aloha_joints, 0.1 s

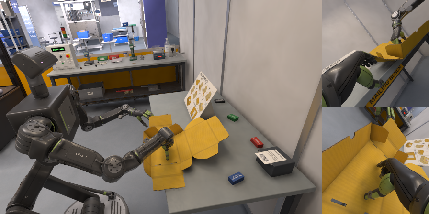R joints 58 16 -58 62 79 -66 -56, 566 -31 793, 10 -2 -100, 8 100 -1, 69, tips 17 -10 122, 15 105 124, 6 43 74, -10 40 66, -22 39 59. L joints 1 20 15 94 94 -57 -73, 499 252 823, 54 -48 -69, -51 46 -72, 60, tips 15 -10 125, 21 -84 126, 5 -85 125, -13 -85 121, -27 -87 109. Torso joints 387. Base. Camera 440 -845 1530, 12 87 -47, 98 -18 -8
[0.025, 0.356, 0.256, 1.638, 1.649, -0.987, -1.281, 0.62, 0.015, -0.010, 0.125, 0.021, -0.084, 0.126, 0.005, -0.085, 0.125, -0.013, -0.085, 0.121, -0.027, -0.087, 0.109, 1.004, 0.286, -1.005, 1.084, 1.373, -1.150, -0.985, 0.72, 0.017, -0.010, 0.122, 0.015, 0.105, 0.124, 0.006, 0.043, 0.074, -0.010, 0.040, 0.066, -0.022, 0.039, 0.059, 0.387, 0.000, 0.000, 0.000]

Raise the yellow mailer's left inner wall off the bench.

[0.116, 0.433, 0.177, 1.668, 1.606, -1.044, -1.074, 0.63, 0.015, -0.009, 0.125, 0.021, -0.084, 0.125, 0.005, -0.085, 0.125, -0.013, -0.085, 0.121, -0.028, -0.086, 0.109, 1.001, 0.276, -1.026, 1.063, 1.356, -1.160, -0.985, 0.69, 0.018, -0.009, 0.123, 0.020, 0.105, 0.124, 0.006, 0.044, 0.075, -0.010, 0.040, 0.066, -0.021, 0.039, 0.060, 0.387, 0.000, 0.000, 0.000]
